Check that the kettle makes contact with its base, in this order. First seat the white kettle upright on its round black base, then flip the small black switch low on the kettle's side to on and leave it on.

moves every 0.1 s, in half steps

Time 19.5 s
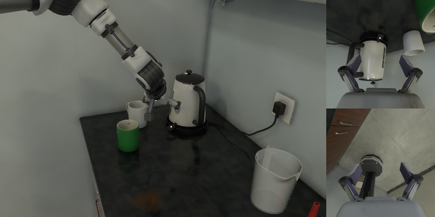C527 R464588193500600500460500408096e405487218 L502611473522579558407500536096e433512440

hold
hold
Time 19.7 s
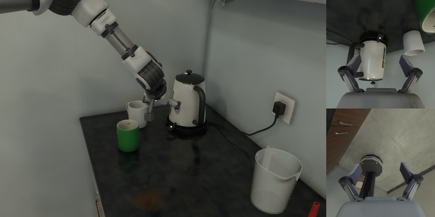C527 R464588192500600500460500408096e405487218 L502611473522579558407500536096e433512440

hold
hold
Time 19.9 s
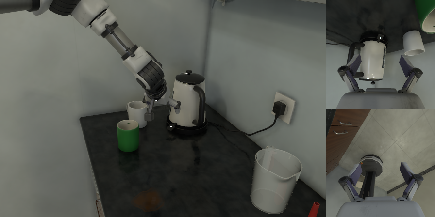C527 R464588193500600500460500408096e405487218 L502611473522579558407500536096e433512440

done
